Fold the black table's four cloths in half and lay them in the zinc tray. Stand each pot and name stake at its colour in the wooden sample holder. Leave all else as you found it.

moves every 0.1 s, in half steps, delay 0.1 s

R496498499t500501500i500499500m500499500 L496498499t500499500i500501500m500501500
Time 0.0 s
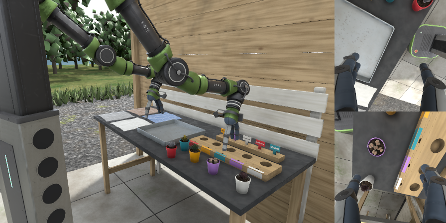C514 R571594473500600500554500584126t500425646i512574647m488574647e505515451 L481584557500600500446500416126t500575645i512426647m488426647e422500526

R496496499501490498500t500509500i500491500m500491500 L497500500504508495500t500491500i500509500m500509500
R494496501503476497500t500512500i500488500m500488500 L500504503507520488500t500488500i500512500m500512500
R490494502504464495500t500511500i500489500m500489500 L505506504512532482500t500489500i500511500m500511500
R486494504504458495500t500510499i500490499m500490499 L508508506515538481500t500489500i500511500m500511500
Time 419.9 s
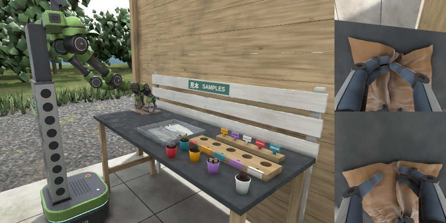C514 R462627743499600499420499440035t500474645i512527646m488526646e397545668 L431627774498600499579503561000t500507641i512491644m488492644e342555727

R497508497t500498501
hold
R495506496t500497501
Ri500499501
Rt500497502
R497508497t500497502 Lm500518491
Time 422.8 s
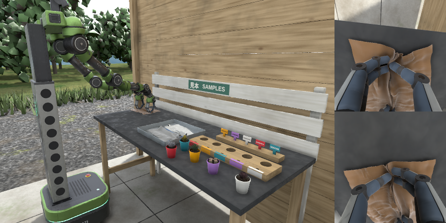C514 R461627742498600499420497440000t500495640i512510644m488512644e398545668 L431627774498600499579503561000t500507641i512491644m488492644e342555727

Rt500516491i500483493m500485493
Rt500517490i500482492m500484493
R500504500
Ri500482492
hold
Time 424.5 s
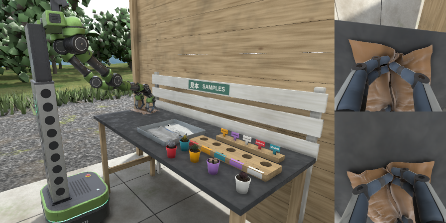C514 R461627742498600498420498440000t500497640i512509644m488509644e397545668 L431627774497600499579503561000t500506641i512492644m488493644e342555727

R497474497m500483492 L498474499t500480488
R496468494t500518489 L496470499
R493466496 L496468499
R495466496 L498466499
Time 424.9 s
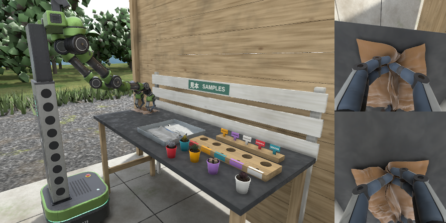C514 R461623742498600499420498440000t500497640i512508644m488508644e396548666 L431624774498600498579503561000t500506641i512492644m488493644e341556726

R495466496i500481491 L498466499
R497466497 L498466499501500498500
R496464494501500498500 L499464497
R494462494 L497462497
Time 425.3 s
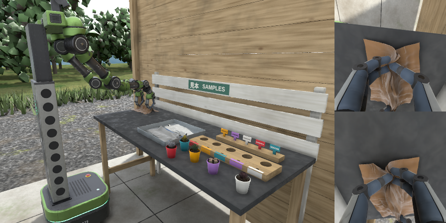C514 R461618742498600499420498440000t500496640i512508644m488508644e395550664 L431618774498600499579502561000t500506641i512492644m488493644e340557726

R492462493 L497462497
R494460494 L497462497
R494460494 L499462497
R494460494 L498460499
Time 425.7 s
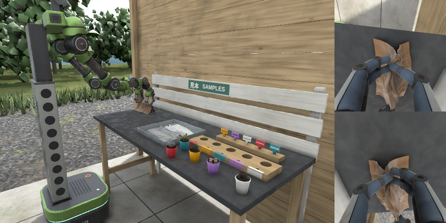C514 R460611741499600499420499440000t500496640i512508644m488508644e393552662 L431612774499600499579502561000t500506641i512492644m488493644e340557726

R492460493503500499500 L496458499501500498500
R492458493 L496458499
R492458493 L497458497
R494458494 L497458497
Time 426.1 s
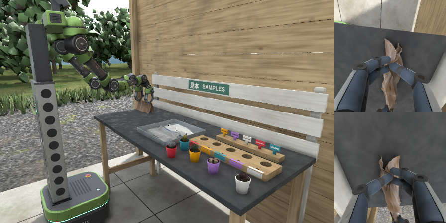C514 R459605740500600500420500440000t500496640i512508644m488508644e392554661 L431605774499600499579501561000t500506641i512492644m488493644e339558726

R492460493 L495460496
R487464489 L490464492
R480468485 L483468488
R475472481 L478472484
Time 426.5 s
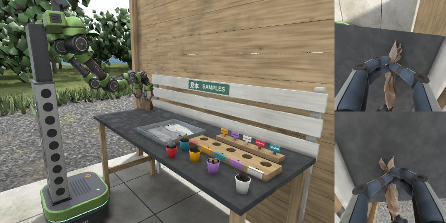C514 R458598739500600500420500440000t500496640i512508644m488508644e391554660 L430599773500600499579501561000t500506641i512492644m488493644e340557726

R473474480 L477472482
R473474478 L475474481
R475476479 L475474481
R475476479 L475476481
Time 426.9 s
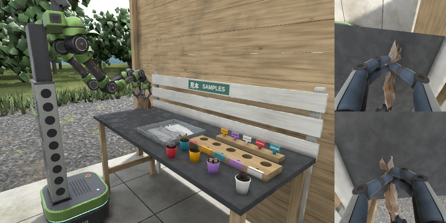C514 R453594736500600500420500440000t500496640i512508644m488508644e389557658 L426594770500600499579501561000t500506641i512492644m488493644e337560724

R475478481 L477476482
R477478482 L476478484
R477478482 L478478484
R479480482 L480478485
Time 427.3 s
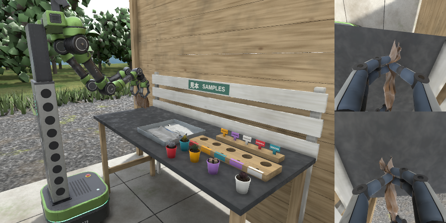C514 R450590733500600501420500440000t500496640i512508644m488508644e386559656 L422591767500600499579501561000t500506641i512492644m488493644e334562722

R478480484 L480478485
R480480485 L480480485
R480482485 L482482485
R482484485 L484484486
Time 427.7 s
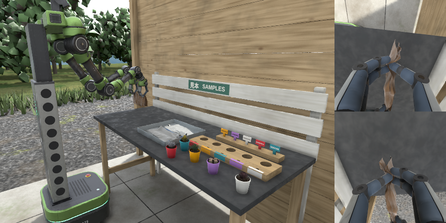C514 R446587730500600500420500440000t500496640i512508644m488508644e384561654 L419587765500600499579501561000t500506641i512492644m488493644e332563721

R483484488 L485484489
hold
L494494494
L497498497
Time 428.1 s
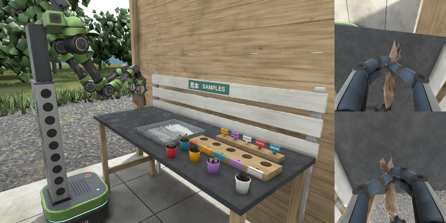C514 R444585729500600500420500440000t500496640i512508644m488508644e383562653 L417585764500600499579501561000t500506641i512492644m488493644e331564720

R499498497
hold
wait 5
L499498497501500498500 B500498500
B500493500
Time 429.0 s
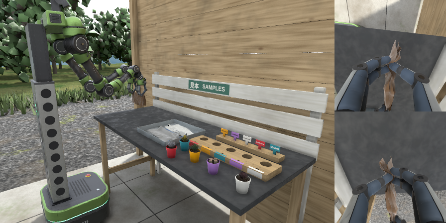C514 R444585728500600500420500440000t500496640i512508644m488508644e383562653 L417585763499600499579501561000t500506641i512492644m488493644e331564720

L499498497 B499485500
B498478500
B498471500
B498464501
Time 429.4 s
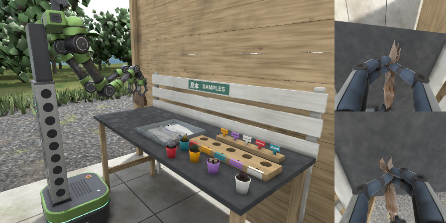C514 R446585725500600500420500440000t500496640i512508644m488508644e386562648 L420585760500600499579500561000t500506641i512492644m488493644e334564716

B498458501
B498453501
B497448500
B497443500
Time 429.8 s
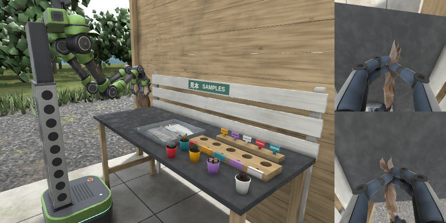C514 R456585710500600500420500440000t500496640i512508644m488508644e396562634 L429585745500600499579500561000t500506641i512492644m488493644e343564701

B496438500
B496435501
B496432501
B497430501
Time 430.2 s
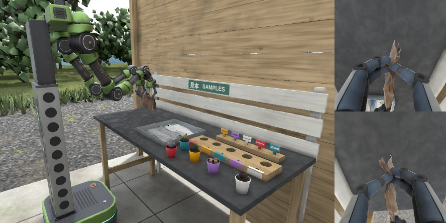C514 R470585689500600500420500439000t500496640i512508644m488508644e410562612 L443585723500600499579500561000t500506641i512492644m488493644e357564680

B496427501
B496427501
B496426501
B496427500
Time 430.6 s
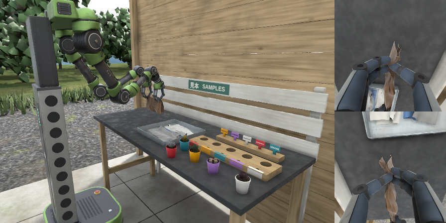C514 R487585663500600500421500439000t500496640i512508644m488508644e427562587 L460585698500600499579500561000t500506641i512492644m488493644e374564654

B496428500
B496430501
B496432501
B496435501
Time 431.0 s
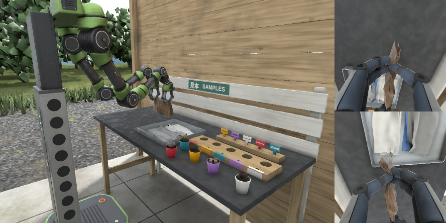C514 R504585638500600500421500439000t500496640i512508644m488508644e444562562 L477585672500600499579500561000t500506641i512492644m488493644e391564629

B497439500
B497444501
B497449501
B497454501
